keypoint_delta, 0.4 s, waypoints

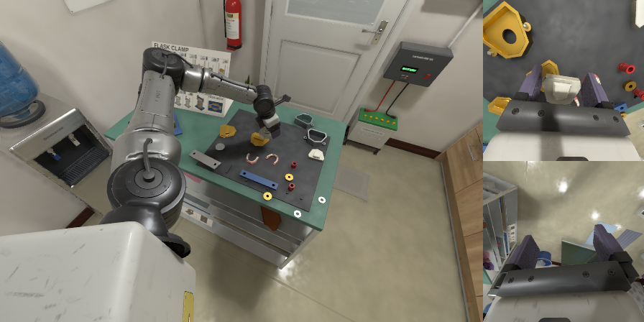R 357 376 -369, 0 100 0, 12 0 -99, 94. L 128 573 610, 31 94 15, 40 1 -92, 67. Base. Head 83 53. Camera 675, 0 80 61, 100 0 0

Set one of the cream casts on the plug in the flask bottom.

R500500500 L355485489496500507504502489 B500500500 E500500
